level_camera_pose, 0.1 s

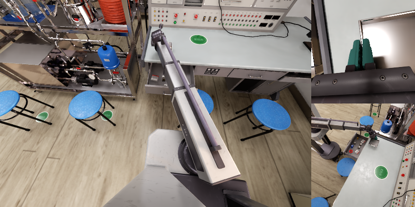R 19 526 827, 4 73 68, 100 1 -8, 4. Camera 594, 0 88 47, 100 0 0
R505631457504573568600501492004

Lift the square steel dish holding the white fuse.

R505631457505573568600501492000
